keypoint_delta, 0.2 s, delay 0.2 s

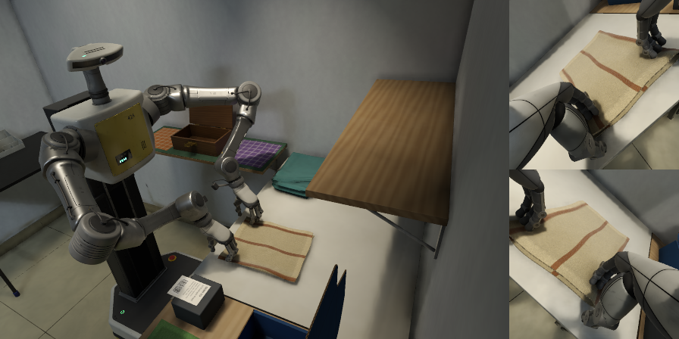R -207 875 888, -17 98 6, 93 17 -32, 49, tips 13 18 134, 25 83 135, 6 84 135, -12 84 131. L -121 876 1071, -14 99 10, -80 -17 57, 49, tips 13 -18 134, 25 -83 135, 7 -83 135, -11 -85 131. Base. Camera 904, -5 52 85, 100 10 0

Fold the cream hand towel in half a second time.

R501501500495498501503500498t500500500i500501501m500500501r501500500 L501501500495499502502501497t500500500i499499501m500500500r500500500 B494500500
